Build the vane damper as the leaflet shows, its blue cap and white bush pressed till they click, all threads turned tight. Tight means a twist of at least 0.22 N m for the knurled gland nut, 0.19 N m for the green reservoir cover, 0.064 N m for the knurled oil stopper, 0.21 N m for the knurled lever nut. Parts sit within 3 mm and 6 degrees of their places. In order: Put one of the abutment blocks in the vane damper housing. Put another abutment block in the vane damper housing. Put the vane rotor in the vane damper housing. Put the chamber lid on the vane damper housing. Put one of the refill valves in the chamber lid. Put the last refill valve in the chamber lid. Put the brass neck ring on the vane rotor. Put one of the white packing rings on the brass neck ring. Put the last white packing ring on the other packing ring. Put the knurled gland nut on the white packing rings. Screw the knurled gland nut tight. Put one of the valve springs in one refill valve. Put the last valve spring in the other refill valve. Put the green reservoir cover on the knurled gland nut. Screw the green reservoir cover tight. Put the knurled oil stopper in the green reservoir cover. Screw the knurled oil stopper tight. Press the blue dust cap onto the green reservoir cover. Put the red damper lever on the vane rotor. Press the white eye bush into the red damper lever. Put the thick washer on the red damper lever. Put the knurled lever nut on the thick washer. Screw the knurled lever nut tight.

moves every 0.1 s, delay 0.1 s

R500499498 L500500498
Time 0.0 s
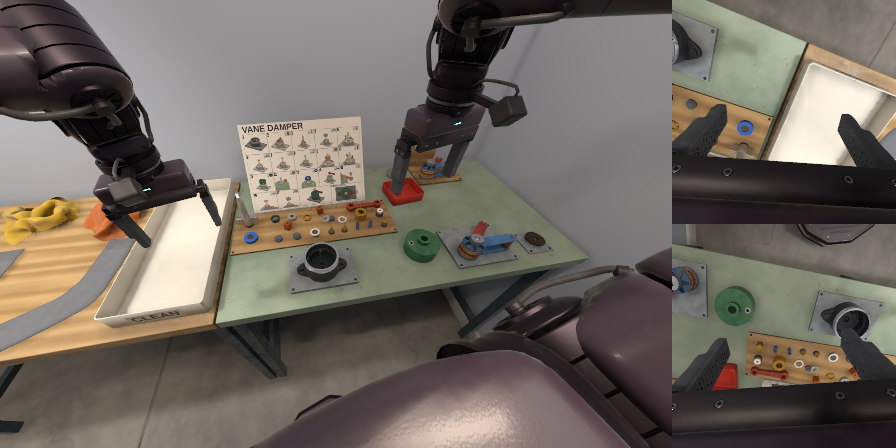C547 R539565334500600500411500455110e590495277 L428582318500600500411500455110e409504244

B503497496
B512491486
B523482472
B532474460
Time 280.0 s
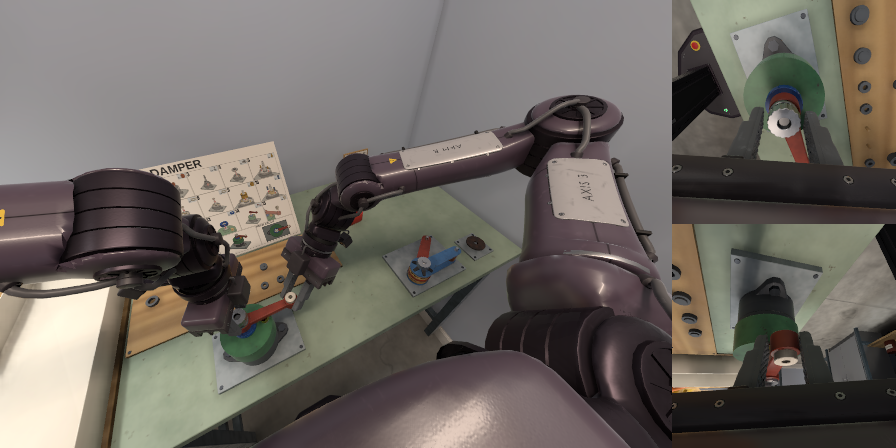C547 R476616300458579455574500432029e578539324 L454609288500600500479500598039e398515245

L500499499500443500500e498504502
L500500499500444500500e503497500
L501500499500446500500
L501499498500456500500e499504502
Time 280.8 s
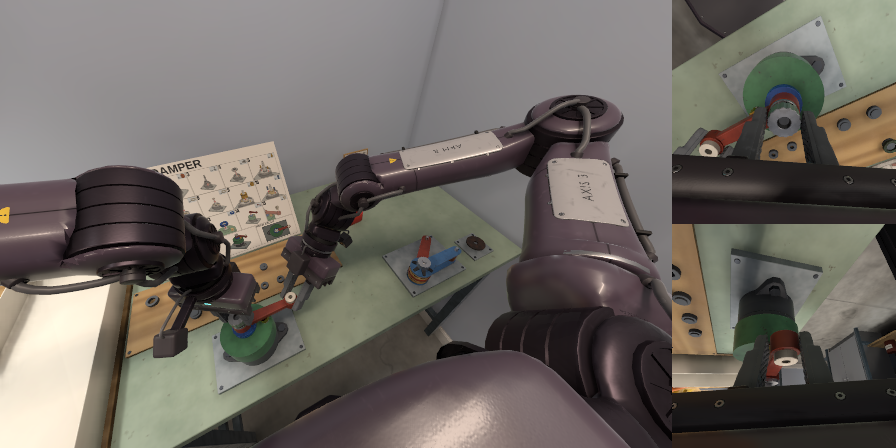C547 R476616300458579455574500432029e578539324 L455609288500600500400500509031e397517246

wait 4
L500499498
hold
hold
L500499498500512500500
L500499498500526500500
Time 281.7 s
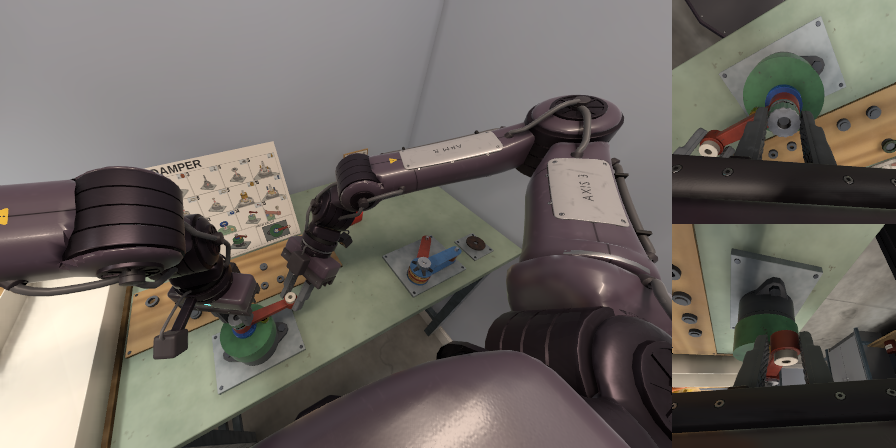C547 R476616300458579455574500432029e578539324 L455609288499600500401499512031e397517246

L500499498500540500500e503493498
L500499498500550500500
L500499498500555500500e504491497
L500499498500556500500
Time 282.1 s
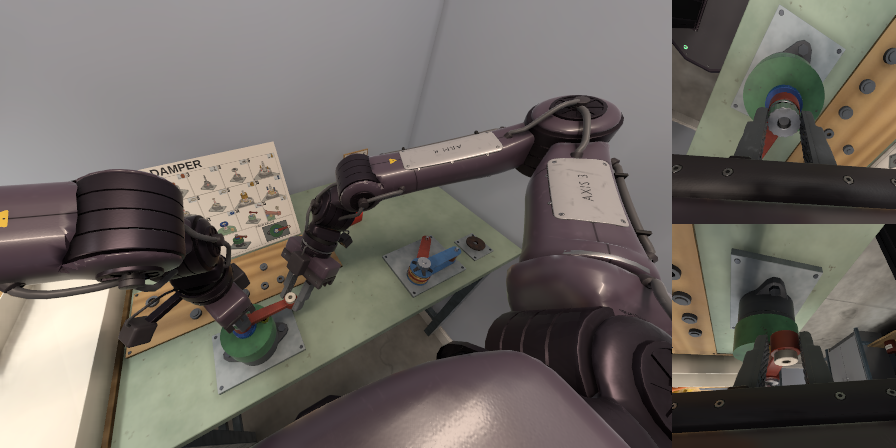C547 R476617300458579455574500432029e578539324 L455609288499600500428499570031e398515246

L500499498500556500500e505491496
L500499498500557499500
L500499498500557500500e505491496
L500499498500556500500
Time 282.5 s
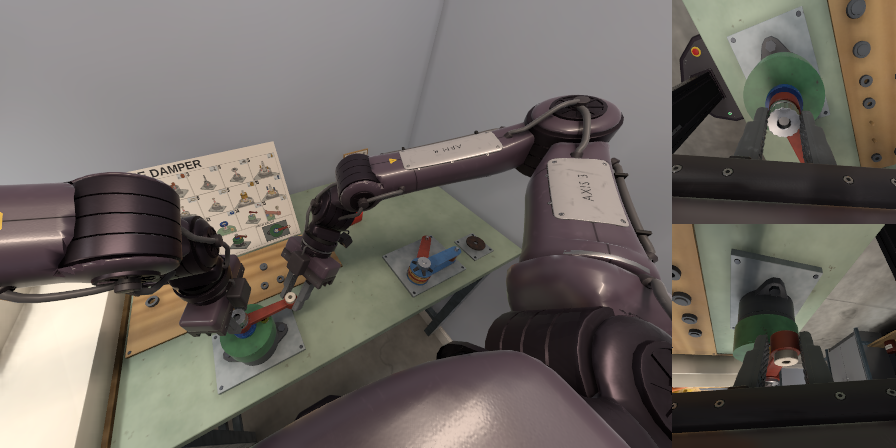C547 R476617300458579455574500432029e578539324 L455609288500600501507499600031e400511244

L500499499500556500500e507491497
L500499499500556500500
L500499498500556500500
L500499499500557500500e508490497
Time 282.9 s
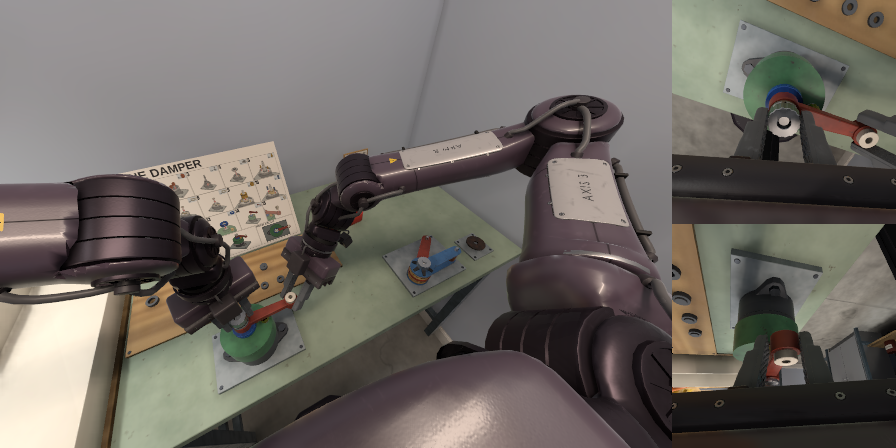C547 R476616300458579455574500432029e578539324 L455609288500600500580500560031e403507242

L500499499500556500500
L500499498500556500500
L500499498500557499500e509490497
L500499499500556499500
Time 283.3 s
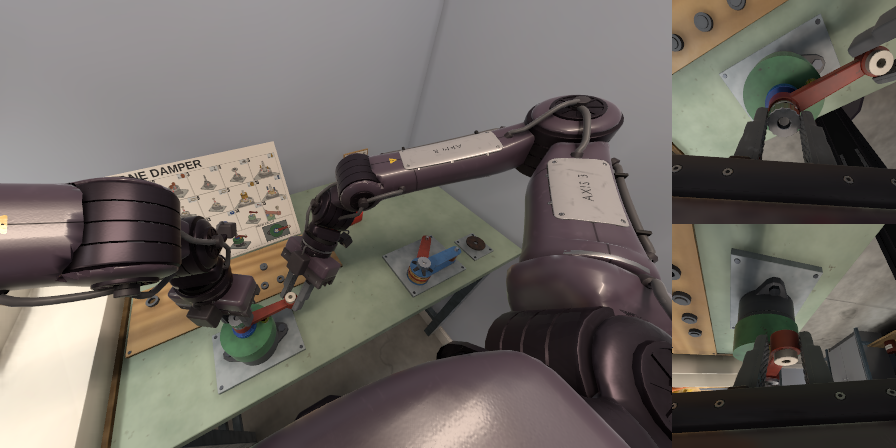C547 R476616300458579455574500432029e578539324 L455609288500600500598500478031e407503241

L500499498500556500500
L500499498500556500500e511491496
L500499499500557499500
L500499498500556499500
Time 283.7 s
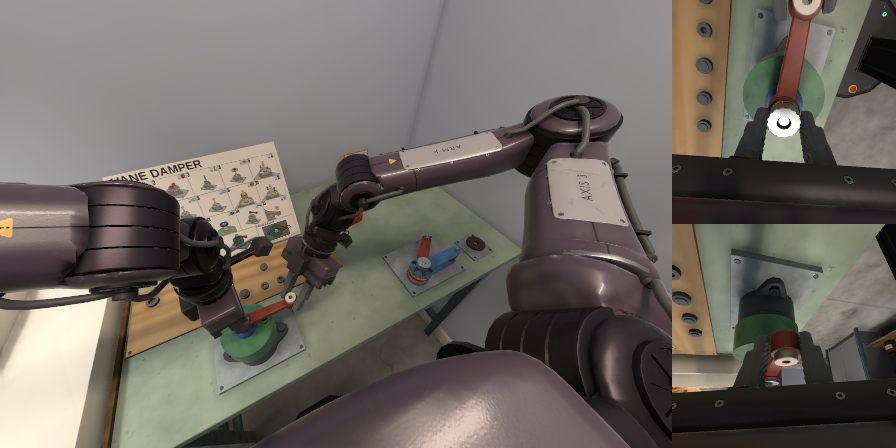C547 R476617300458579455574500432029e578539324 L455610288500600500547500412031e411499239

L500499498500556500500e503498501
L500499498500556500500
L500499498499556500500e501501502
L500499498500555500500
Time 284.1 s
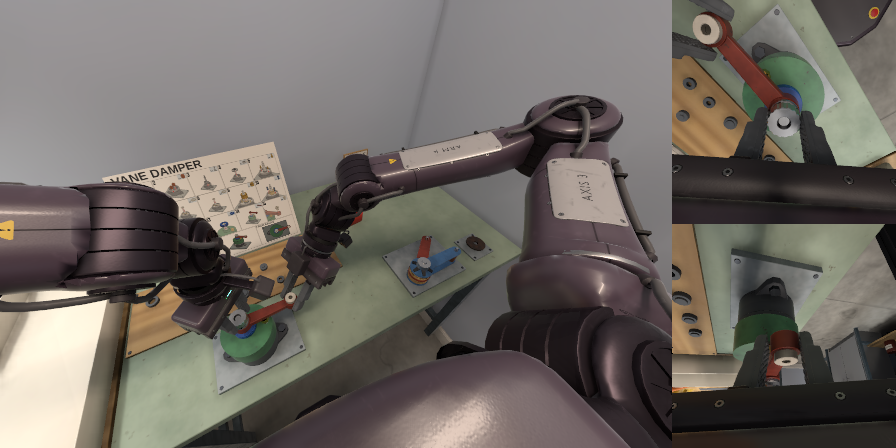C547 R476617300458579455574500432029e578539324 L455610288500600500463500407031e414497238

L500499498500545500500
L500499498500532500510
L500499498500517500508
hold
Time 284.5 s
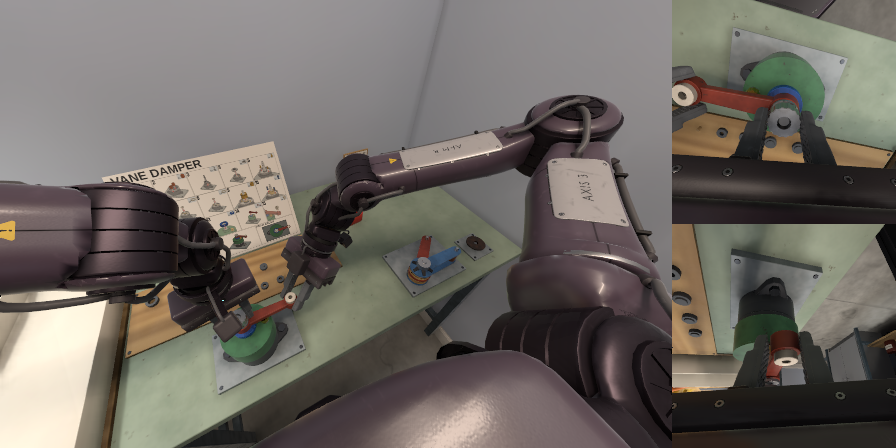C547 R476617300458579455574500432029e578539324 L455610288500600500417500444031e415495237

hold
hold
hold
L500499499500498500500
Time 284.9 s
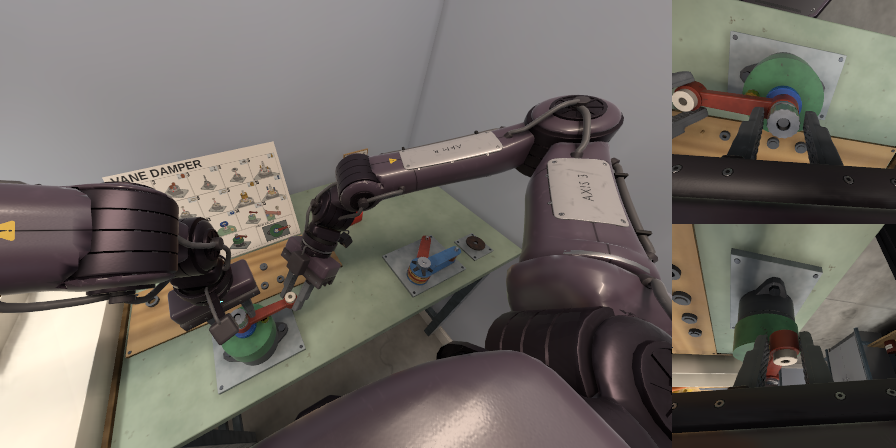C547 R476616300458579455574500432029e578539325 L455609288500600500416500445039e416495238

L500500499500488500500
L500500499500475500500
L499499499500461500500
L499499499500449500500
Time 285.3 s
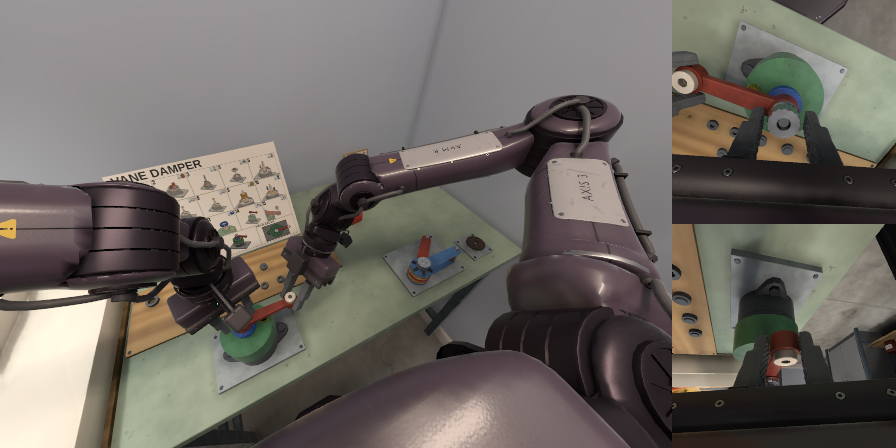C547 R476617300458579455574500432029e578539325 L455609288500600500434499425039e414496238

L500500499500445500500
L500500499500444500500
L500499499500444500500e491509505
L500499498500444500500
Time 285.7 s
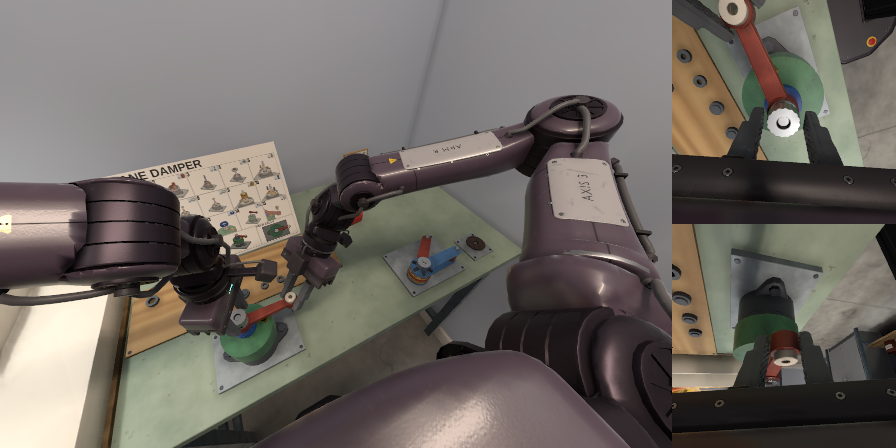C547 R476617300458579455574500432029e578539324 L455610288500600499512499401039e409501240

L500500498500444501500
L500500499500444501500e493509505
L500499499501444500500
L500499499501444500500
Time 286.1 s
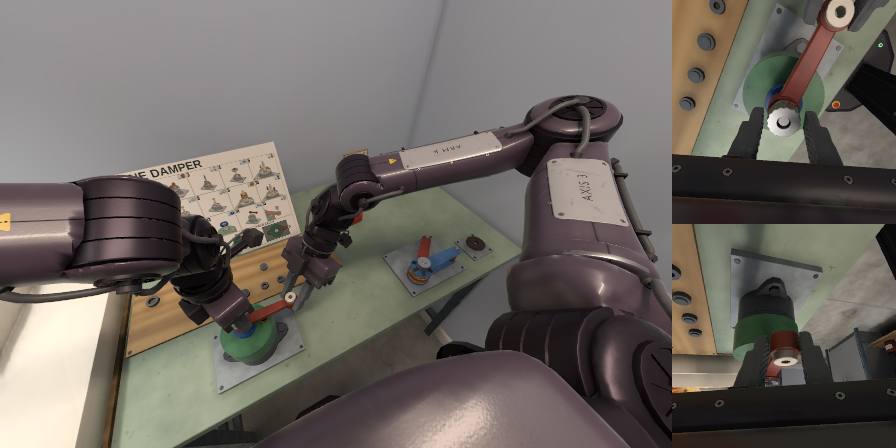C547 R476617300458579455574500432029e578539325 L455609288500600500583500445039e405505242

L500500498500444500500e494509505
L500500499500443500500
L500500499500444500500
L500500499500444500500e496509504
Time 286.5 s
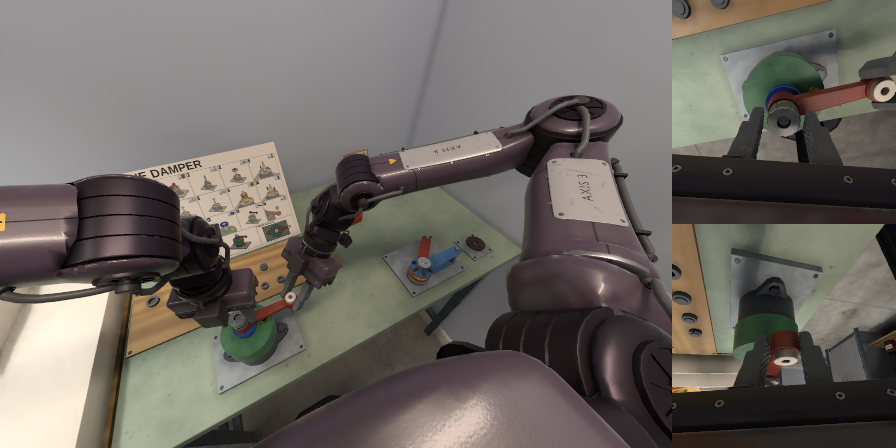C547 R476617300458579455574500432029e578539325 L455610288500600500596499528039e402510243

L500499499500444500500
L500499498500444500500
L500500498500444500500e496508505
L500500498500444500500
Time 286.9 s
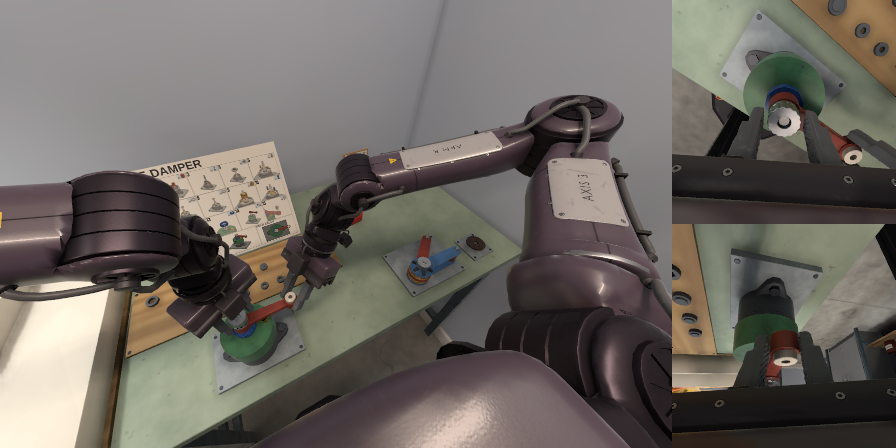C547 R476617300458579455574500432029e578539324 L455609288500600501542499591039e399514245

L500499499500443500500
L500500499500443500500e498508504
L500500499499444500500e502501502
L500499498500444500500e503497500
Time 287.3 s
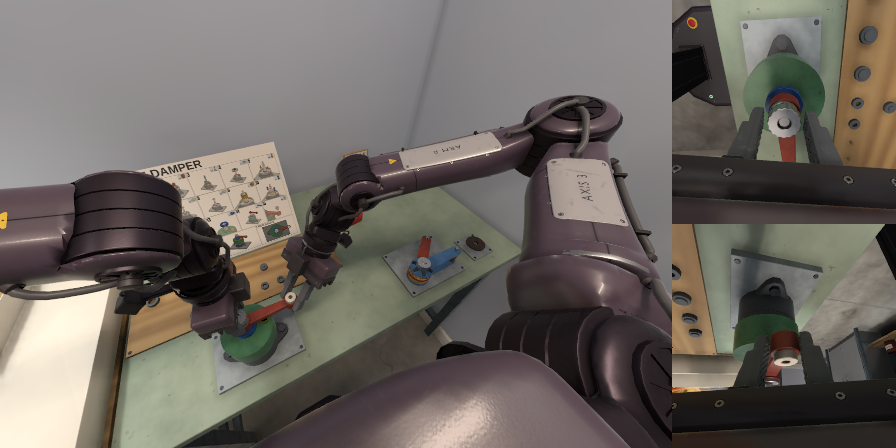C547 R476617300458579455574500432029e578539325 L455610288500600500458499591039e397517246

L500499498500444500500
L500500499500446500500e498505503
L500500499500456500500
L500499499500469500461
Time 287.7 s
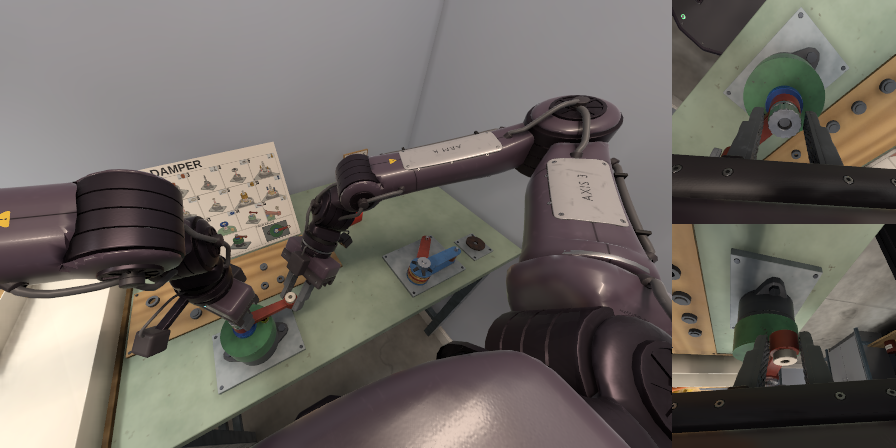C547 R476617300458579455574500432029e578539325 L455610288500600500405500530039e397518246

L500499499500483500500
hold
hold
L500500498500500500500
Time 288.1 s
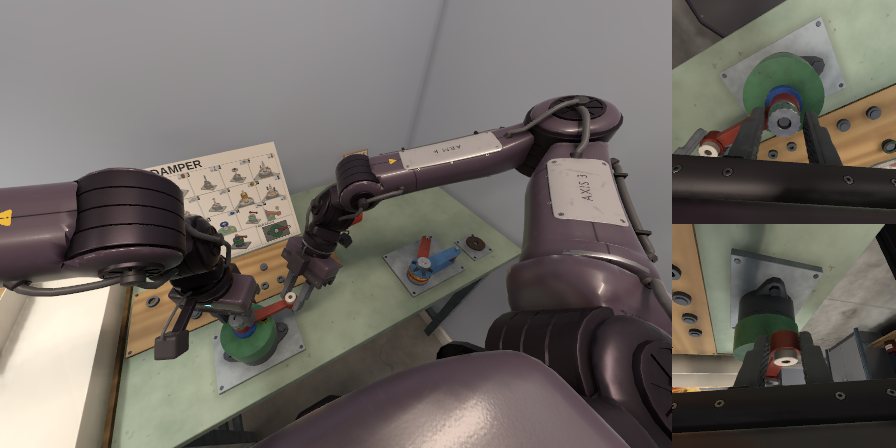C547 R476617300458579455574500432029e578539324 L455610288500600500400500509031e397519247

hold
hold
hold
L500500498500512500500
L500500499500526500500
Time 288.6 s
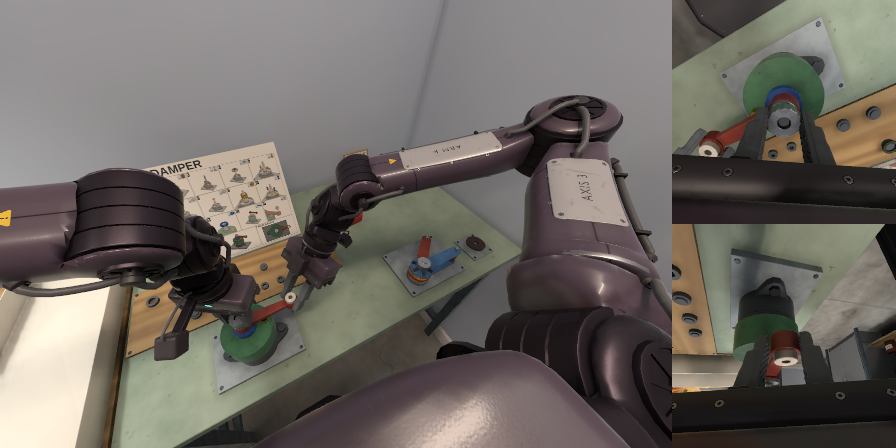C547 R476617300458579455574500432029e578539324 L455610288499600500401499511030e397519247

L500500499500540500500e504493498
L500500498500551500500
L500500498500555500500
L500500499500556500500e505491497
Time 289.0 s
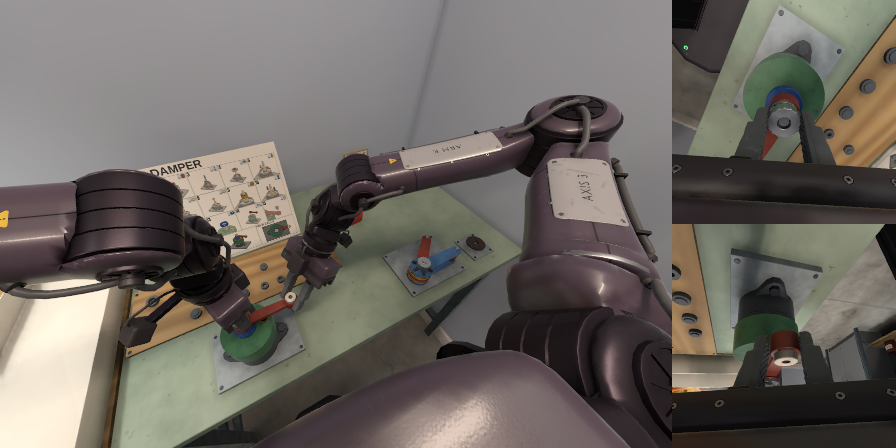C547 R476617300458579455574500432029e578539324 L455609288499600500429499570030e398516246

L500500499500556500500
L500500498500556500500
L500500498500557500500e505491497
L500500498500556500500
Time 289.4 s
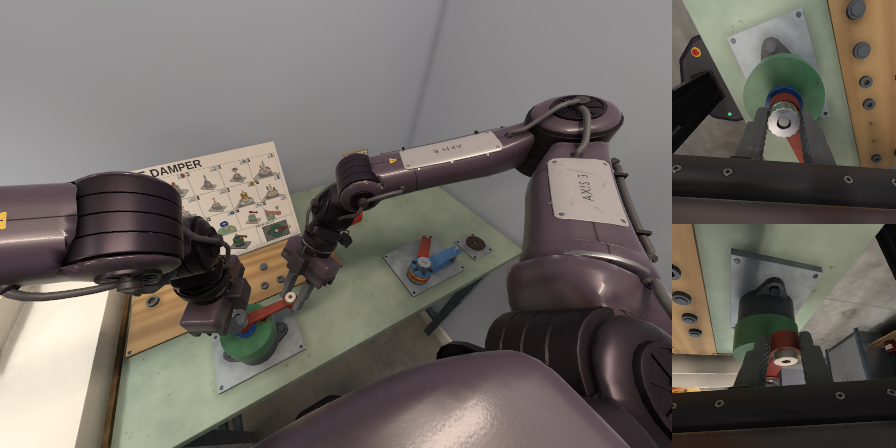C547 R476616300458579455574500432029e578539324 L455609288500600501507499600030e400513245

L500500498500556500500
L500500498500557500500e506491497
L500500498499556499500
L500500498499556500500
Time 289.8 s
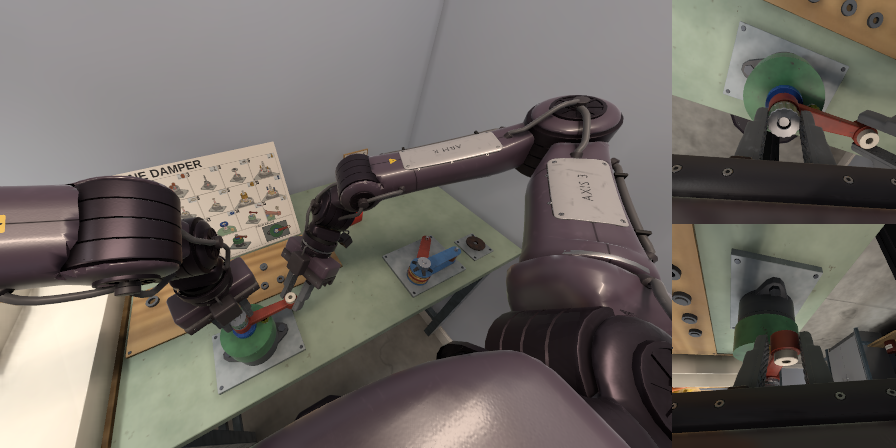C547 R476617300458579455574500432029e578539324 L455610288500600501580500560030e402509243

L500500498500557500500e508491497
L500500498500556499500
L500500498500556500500e509491498
L500500498500557500500
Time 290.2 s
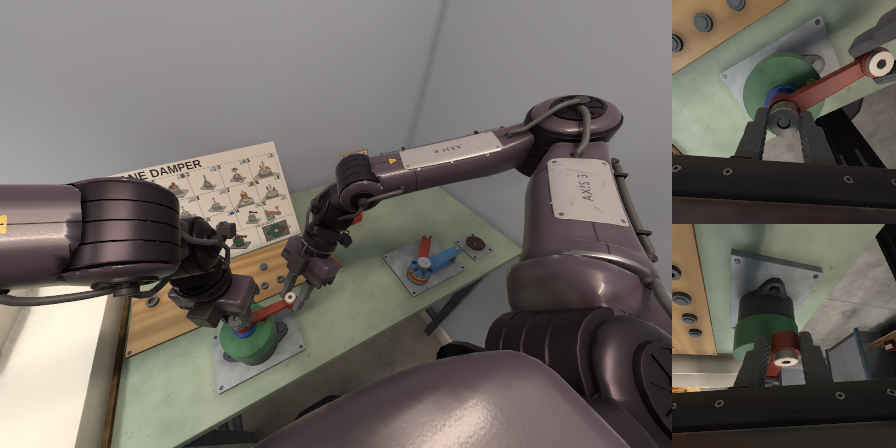C547 R476617300458579455574500432029e578539324 L455610288500600500598500478030e405505241

L500500498500556499500e510491497
L500500498500556499500
L500500498500556500500
L500500498500556500500
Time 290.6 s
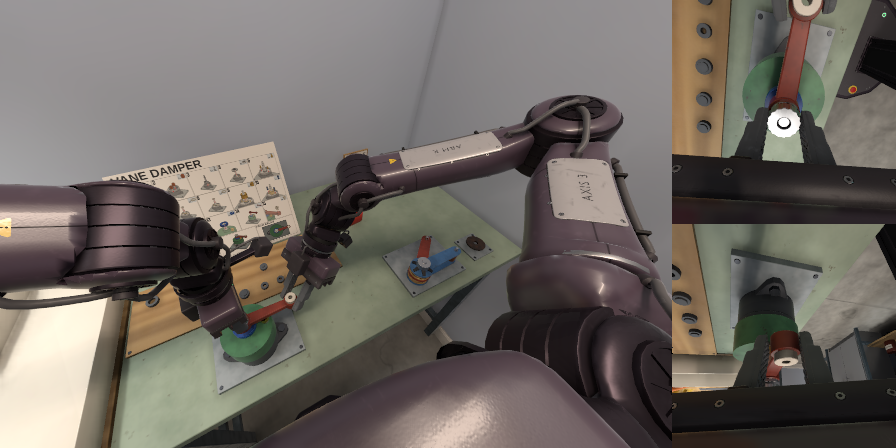C547 R476617300458579455574500432029e578539324 L455610288500600500547500412030e410500240

L500500498499556500500e512491498
L499500498499557500500e508495499
L500500498500557500500e502499501
L500500498500554500500
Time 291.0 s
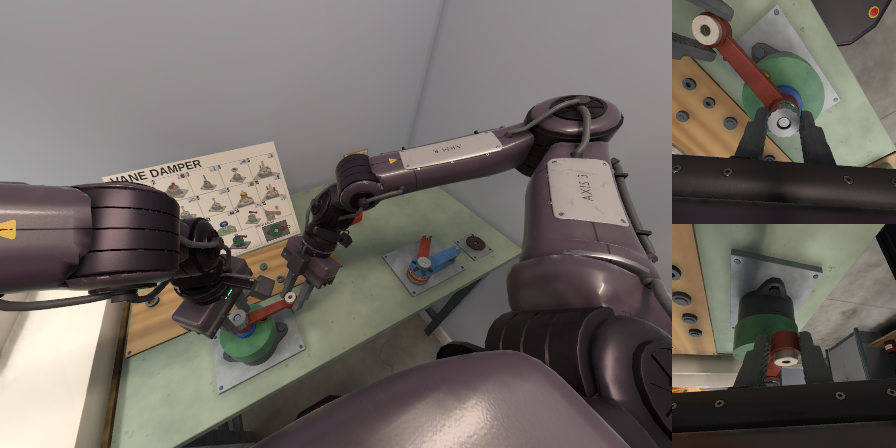C547 R476616300458579455574500432029e578539324 L454610288500600500463500407030e414497238

L499500498499544500500
L499500498499532500510
L500500498500517500509
hold
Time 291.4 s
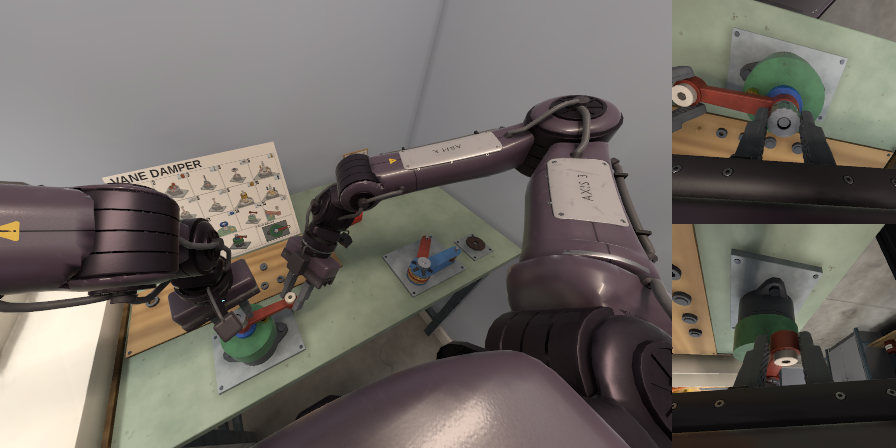C547 R476617300458579455574500432029e578539324 L454610288500600500417500444030e416495238

hold
L499499500500498500500
L499499500500488500500
L500499499500475500500
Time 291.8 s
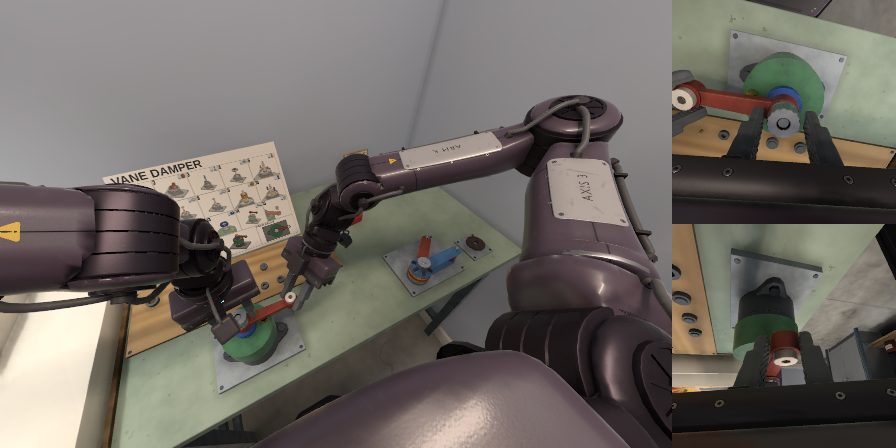C547 R476617300458579455574500432029e578539325 L454610288500600500418500442039e416495238

L500499499500461500500e493506504
L500500499500450500500
L500500498500445500500
L500499498500444500500e489509505
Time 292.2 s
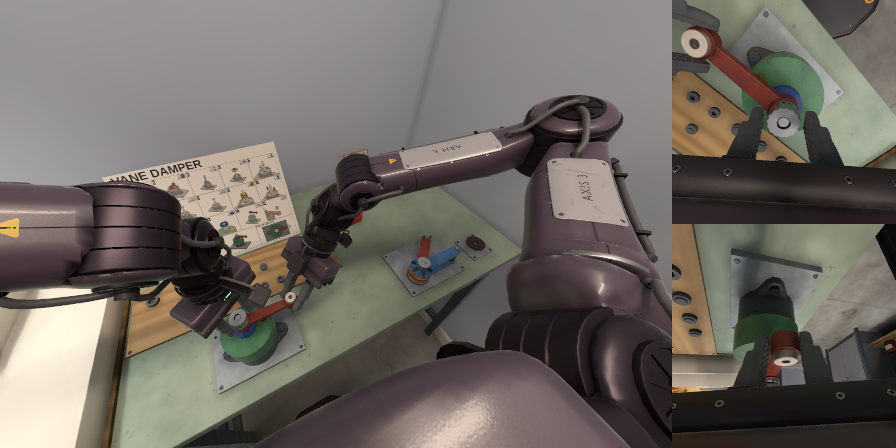C547 R476617300458579455574500432029e578539325 L455610288500600499469499405039e413498239

L500499499500444500500
L500500499500444500500
L500500499500444500500e491510504
L500499499501443500500
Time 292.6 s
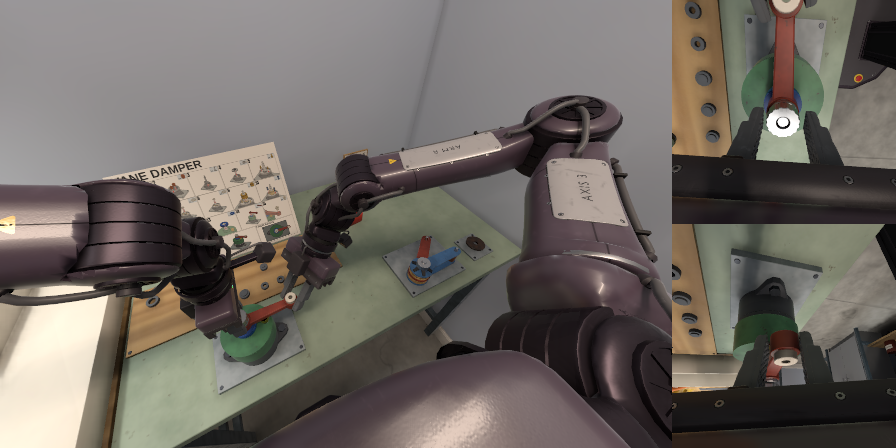C547 R476617300458579455574500432029e578539325 L455610288500600499553499415039e408503241

L500499499500444501500
L500500498500444500500e494509505
L500500499500444500500
L500500498500444500500
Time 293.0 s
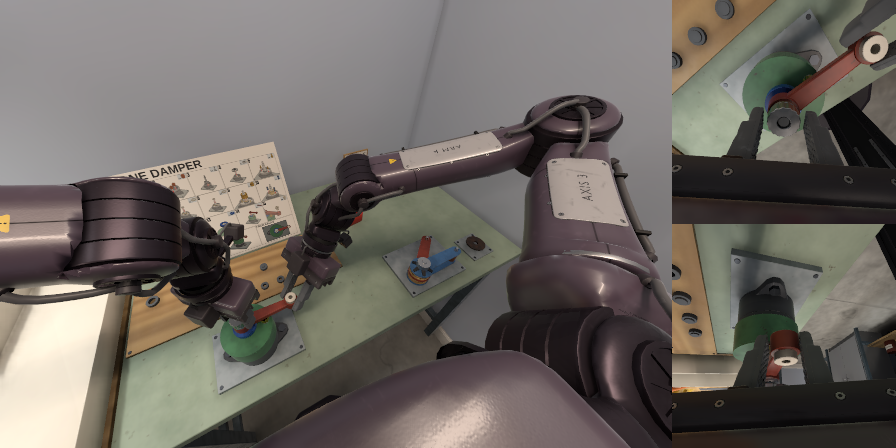C547 R476617300458579455574500432029e578539324 L455610288500600500599500485039e404506242

L500499499500444500500e494510504
L500499498500444500500
L500500499500444501500
L500500499500443501500e497508505
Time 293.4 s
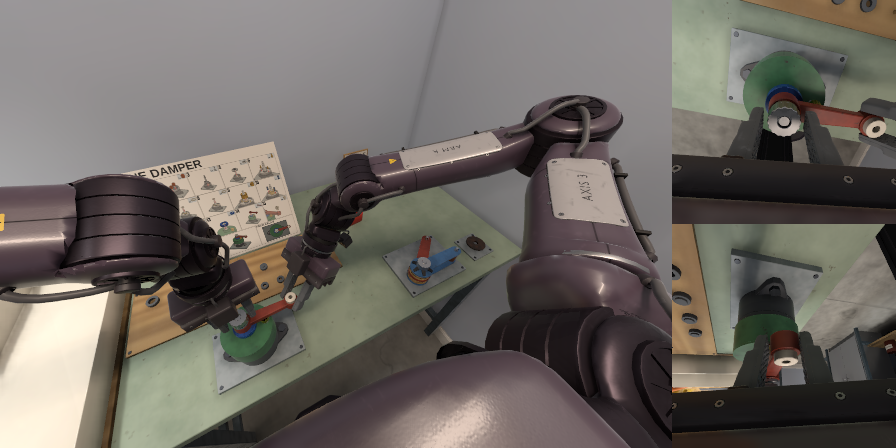C547 R476617300458579455574500432029e578539325 L455610288501600500576499565039e401511243

L500500499500444500500
L500499498500444500500
L500499498500444500500e496508504
L500500499500444500500
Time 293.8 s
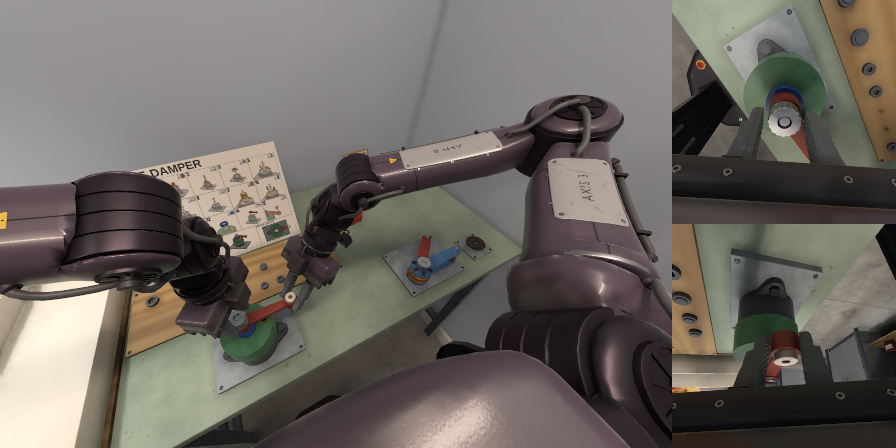C547 R476616300458579455574500432029e578539324 L455610288500600500500500600039e398515245

L500500499500444500500e497508504
L500500499500444500500e499504503
L500499499500444500500e502497500
L500499498500445500500
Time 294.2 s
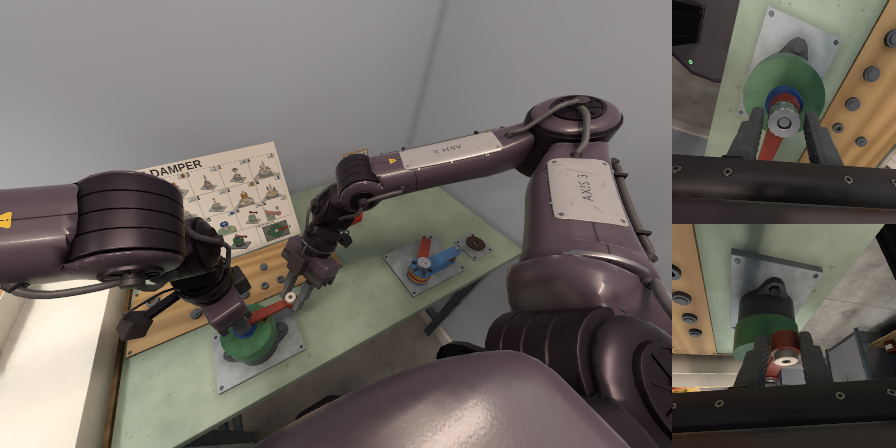C547 R476617300458579455574500432029e578539324 L455610288500600500424500565039e397518246

L500500498500455500500e499503502
L500500499500469500461
L500499499500483500500
hold
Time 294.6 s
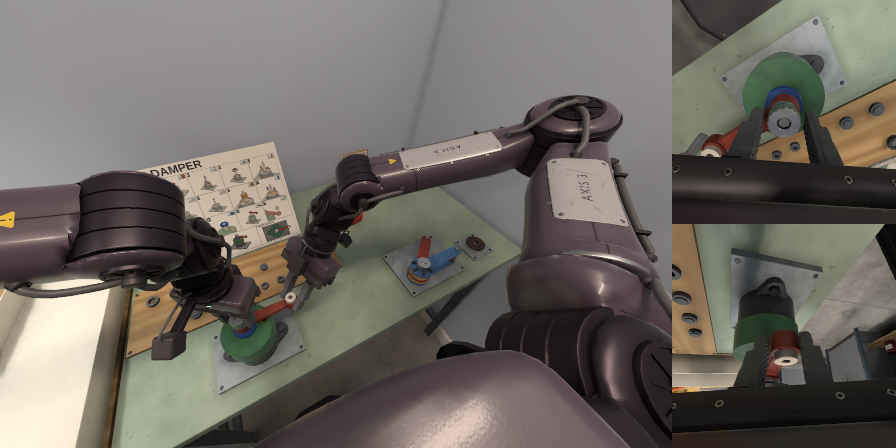C547 R476617300458579455574500432029e578539325 L455610288500600500401500511039e397518247

hold
hold
hold
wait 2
L500500499500512500500
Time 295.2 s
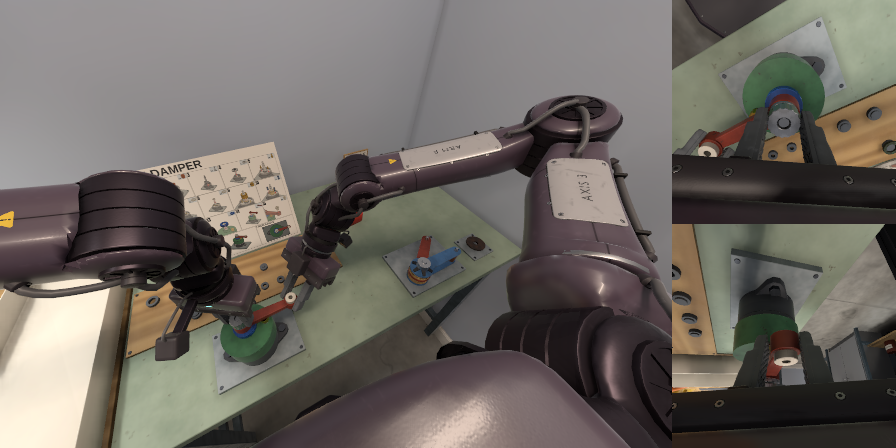C547 R476617300458579455574500432029e578539324 L455610288500600500400500509031e397518247

L500500499500526500500
L500500499500540500500e504494498
L500500499500551500500
L500500499500555500500
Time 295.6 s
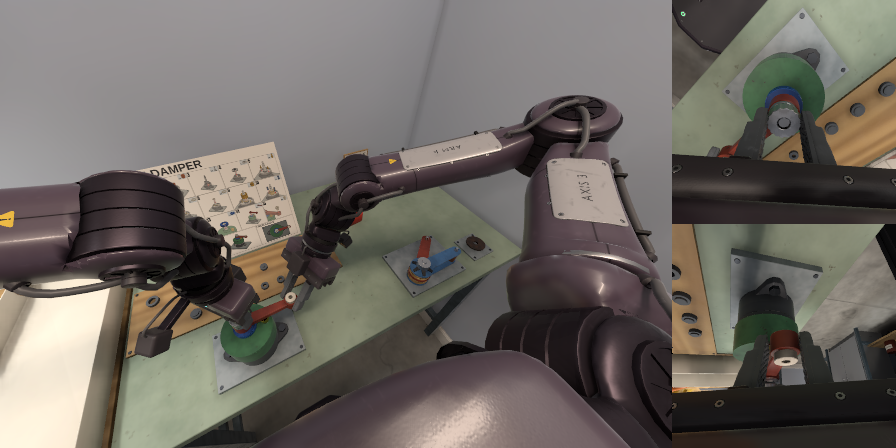C547 R476617300458579455574500432029e578539325 L455610288500600500410500544031e398516246

L500500499500556500500e505491498
L500500498500556500500
L501500498500556500500e505491497
L500500498500557500500
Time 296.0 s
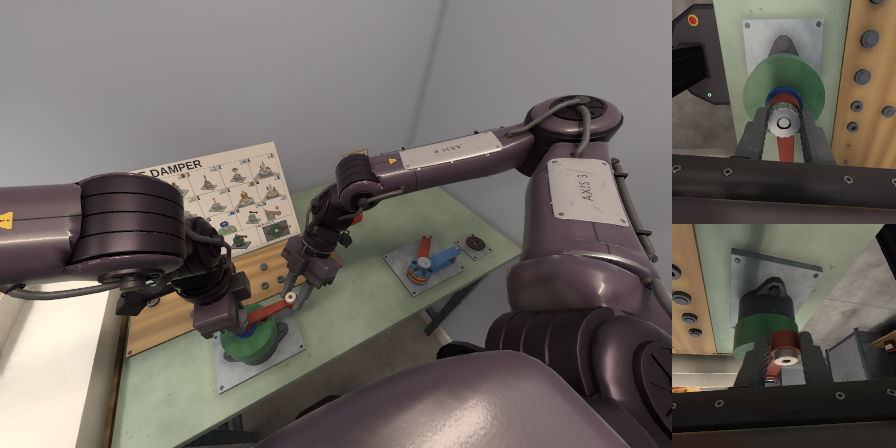C547 R476617300458579455574500432029e578539325 L454610288500600500474500597031e400513245

L500500498500557499500e505491496
L500500498500556499500
L500500498500556500500
L500500498500556500500e508491498
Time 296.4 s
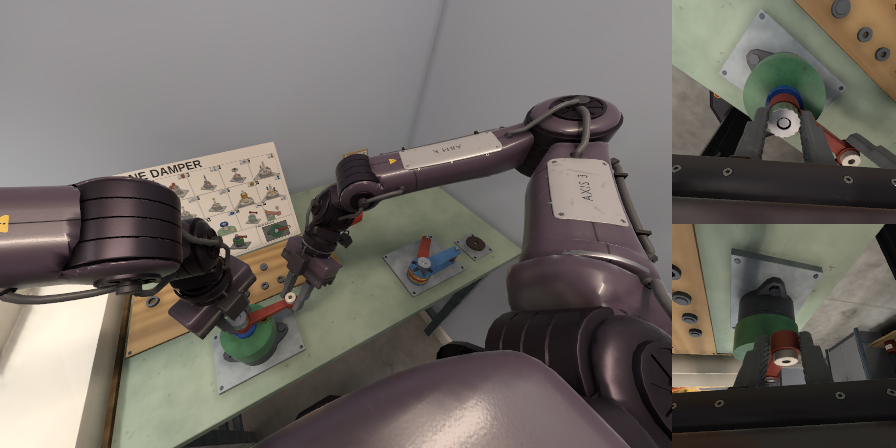C547 R476617300458579455574500432029e578539324 L454610288500600500557500582031e402509243

L500500498500556500500
L500500498500557500500
L500500498500557499500e508491497
L500500498500556499500
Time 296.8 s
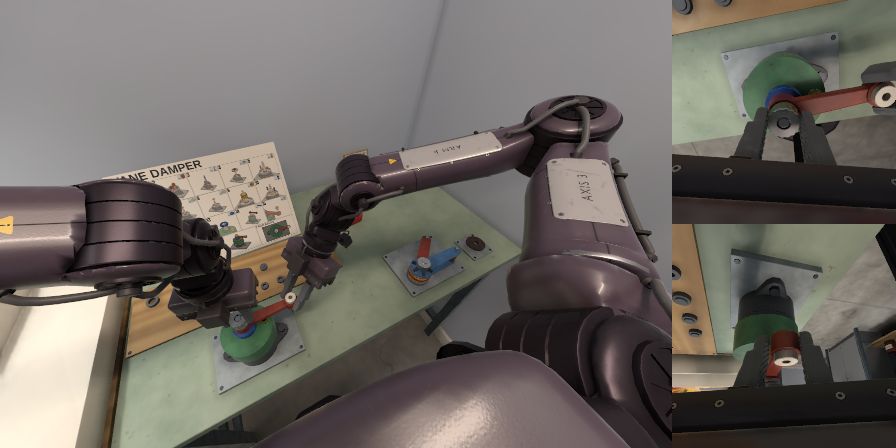C547 R476617300458579455574500432029e578539324 L455610288500600500599500510031e405505242

L500500498500556500500
L500500498500556500500e510492497
L500500498500556499500
L500500498500556500500
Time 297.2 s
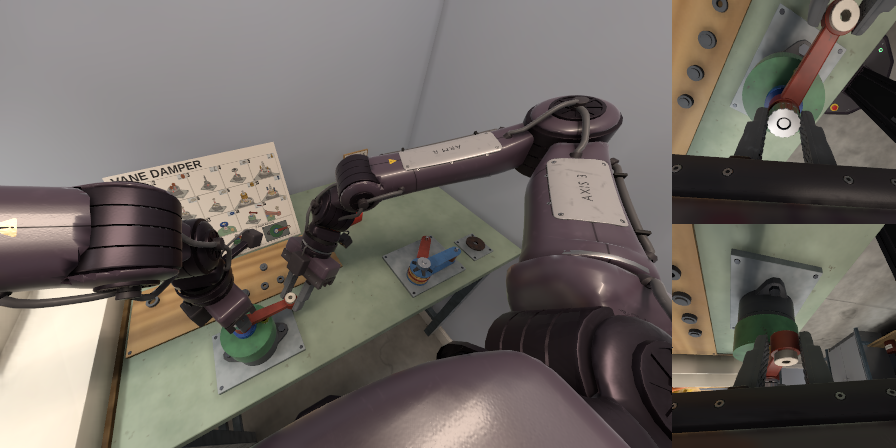C547 R476617300458579455574500432029e578539324 L455610288500600500573500431031e410500240

L500500498500557500500e513490498
L499500498500557500500e507495500
L499500498500556500500
L499500498500556500500
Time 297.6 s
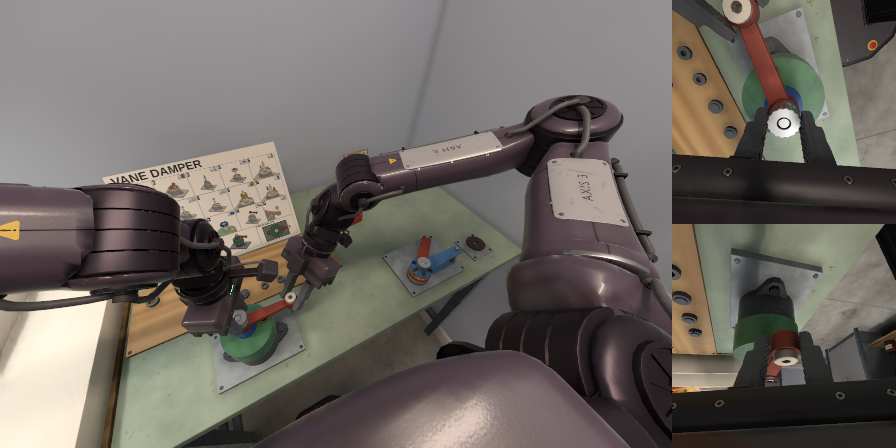C547 R476617300458579455574500432029e578539325 L455610288500600500494500400031e413497239

L499500498500554500500
L499500498500544500500
L499500499500532500510
L500500499500517500508
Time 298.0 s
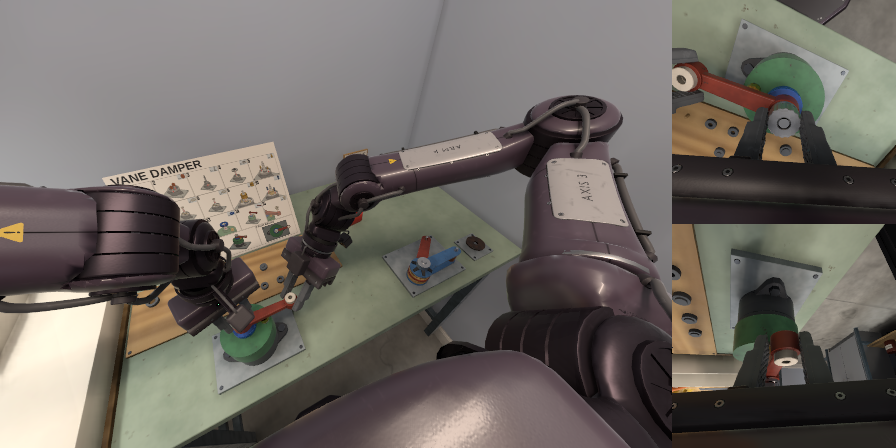C547 R476617300458579455574500432029e578539325 L454610288500600500426500433031e417494238

L500499499500505500500
hold
L500500499500498500500
L500500498500488500500
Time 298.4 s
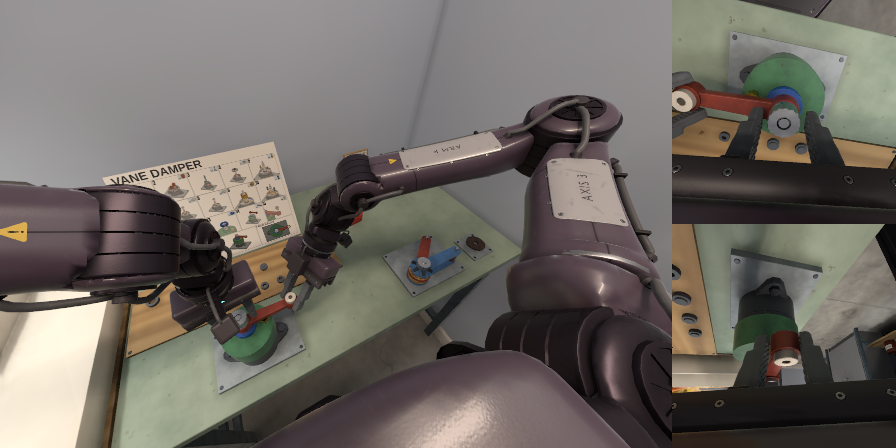C547 R476617300458579455574500432029e578539325 L455610288500600499416500445041e418494238

L499499499500475500500
L499499499500459500500
L500500499501448500500
L500500499501444500500e490509505
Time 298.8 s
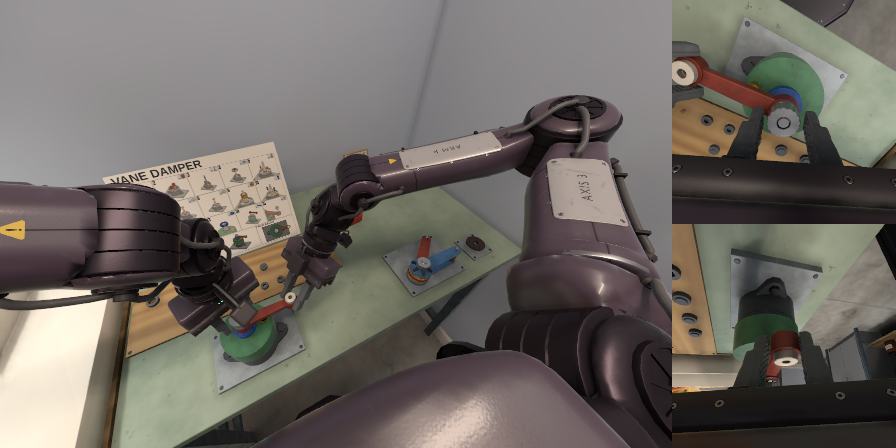C547 R476617300458579455574500432029e578539325 L454610288500600499442499418039e415496239

L500499499500443500500
L500499498500443500500
L500500498500443500500
L500500499500443500500e492510505
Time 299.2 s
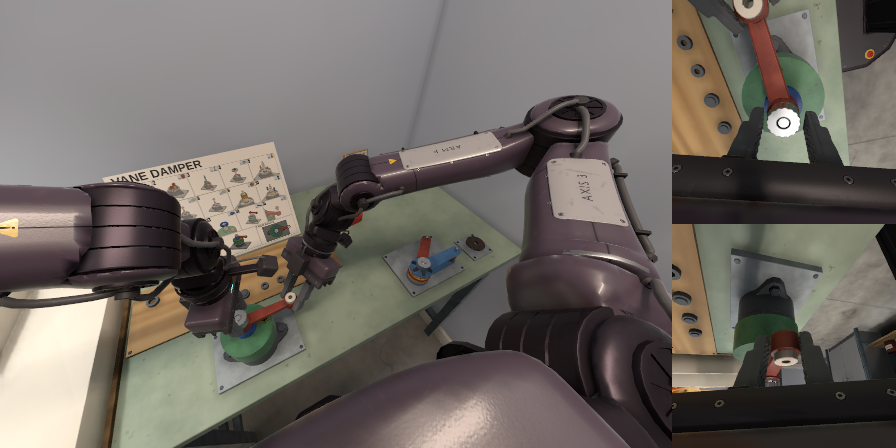C547 R476617300458579455574500432029e578539325 L454610288500600500525500403039e410500240

L500499499500443500500
L500499499500442500500
L500500499500442500500e493510505
L500500499500443501500
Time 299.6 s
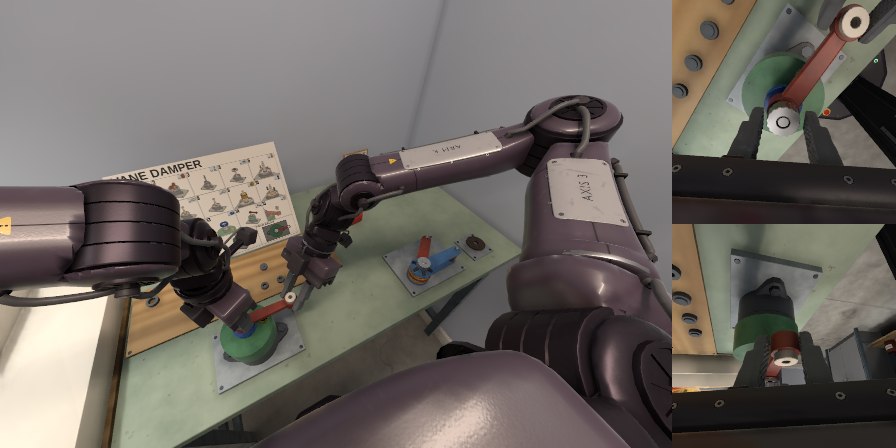C547 R476617300458579455574500432029e578539325 L455610288501600500591499458039e405505242

L500499499500443501500
L500500498500443500500e493510504
L500500498500443500500
L500499498500443500500
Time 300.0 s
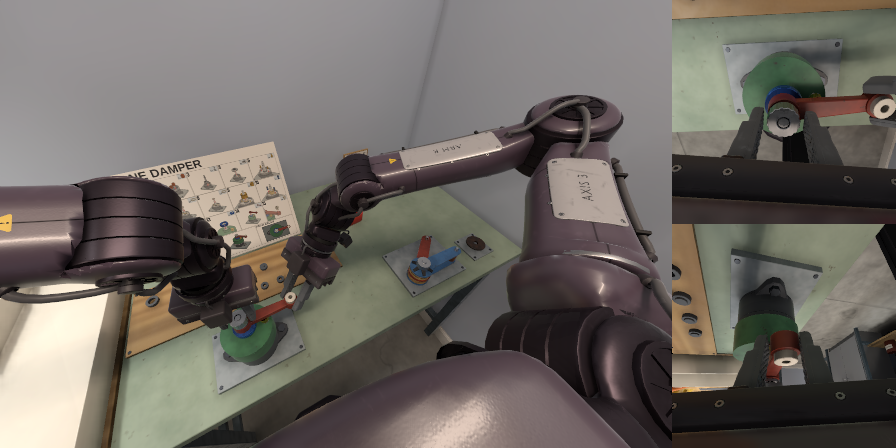C547 R476617300458579455574500432029e578539324 L455610288500600500590500543039e402509243

L500500499500442500500e495509505
L500500499500443500500
L500499499500443500500
L500499499500443500500e496508504
